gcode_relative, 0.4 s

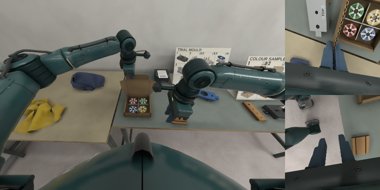R 319 -108 196, 2 15 -99, 100 -3 2, 26. L 563 59 222, 29 -1 -96, -96 2 -29, 2. Base. Head 0 46. Camera 110 0 538, 70 0 -72, 0 -100 0

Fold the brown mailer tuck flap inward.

T2 G91 G1 X-17.1 Y0.8 Z-4.1 A-0.4 B-16.2 C0.2 S3.1
